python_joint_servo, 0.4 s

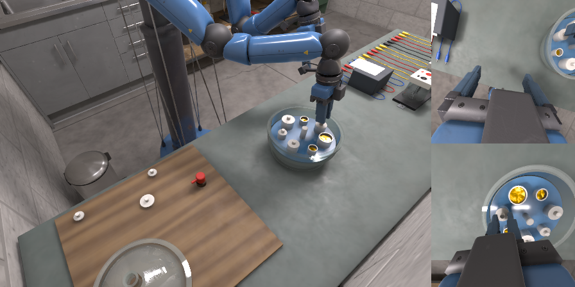R joints -24 44 59 -4 -93 23, 663 24 125, 17 -1 -98, 0 -100 0, 20. L joints -1 8 126 -1 -111 1, 509 209 184, 39 0 -92, 0 -100 0, 94. Torso joints 747. Base. Camera 850 -601 663, -49 44 -75, 71 70 -5
right.servo_j([-0.417, 0.759, 1.028, -0.075, -1.629, 0.410])
right.gripper.move(0.020)
left.servo_j([-0.020, 0.137, 2.196, -0.009, -1.934, 0.014])
left.gripper.move(0.094)
torso.move(0.747)
base.move(0.000, 0.000, 0.000)

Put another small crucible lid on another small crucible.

right.servo_j([-0.331, 0.574, 1.450, -0.061, -1.868, 0.321])
right.gripper.move(0.024)
